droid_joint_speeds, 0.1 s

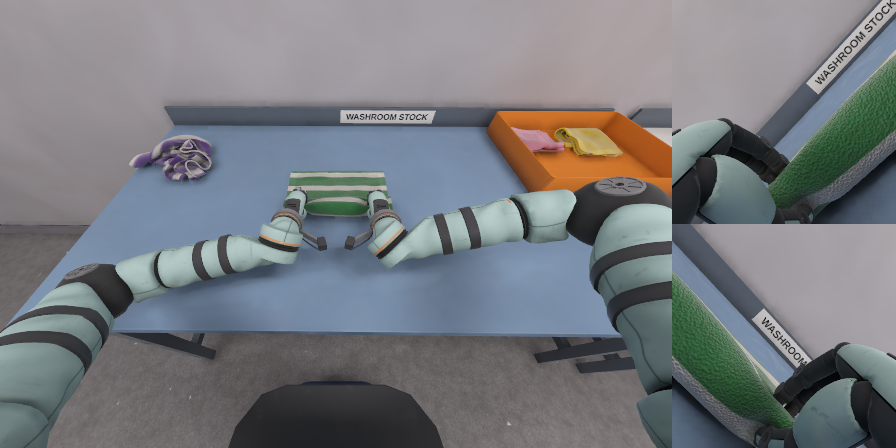R joints 88 47 -98 112 32 -96 143, 587 -95 826, 53 -1 -85, 85 -2 53, 13, tips 13 27 104, 18 52 106, 4 53 105. L joints 58 42 -62 112 18 -91 109, 587 88 828, 53 -2 -85, -85 2 -53, 20, tips 13 -25 103, 18 -56 104, 4 -59 104. Torso joints 172. Base. Head 0 40. Camera 190 0 1278, 60 0 -80, 0 -100 0

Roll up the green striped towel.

[0.00, 0.00, 0.00, 0.00, 0.00, 0.00, 0.00, 0.86, 0.000, 0.000, 0.000, 0.000, 0.000, 0.000, 0.000, 0.000, 0.000, 0.01, 0.00, 0.00, -0.03, -0.01, 0.04, -0.01, 1.00, 0.004, -0.014, -0.003, -0.001, 0.013, -0.002, -0.001, 0.011, -0.002, 0.000, 0.000, 0.000, 0.00, 0.00, 0.00]
